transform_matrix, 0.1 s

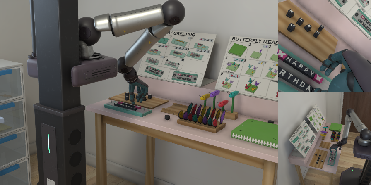R 391 -7 58, 3 1 -100, 100 2 3, 36, tips 15 21 124, 24 73 125, 6 71 125, -10 40 66, -21 39 59. Base. Camera -1005 -1055 589, 77 57 -27, 60 -80 2
matrix: -0.015 0.999 0.028 0.391 1.000 0.015 0.009 -0.007 0.008 0.029 -1.000 0.058; gripper: 0.036; thumb: 0.015 0.021 0.124; index: 0.024 0.073 0.125; middle: 0.006 0.071 0.125; ring: -0.010 0.040 0.066; little: -0.021 0.039 0.059
base: 0.000 0.000 0.000

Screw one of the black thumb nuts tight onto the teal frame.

matrix: -0.015 1.000 0.019 0.393 1.000 0.015 0.008 -0.081 0.008 0.019 -1.000 0.059; gripper: 0.037; thumb: 0.015 0.019 0.124; index: 0.023 0.073 0.125; ring: -0.010 0.040 0.067
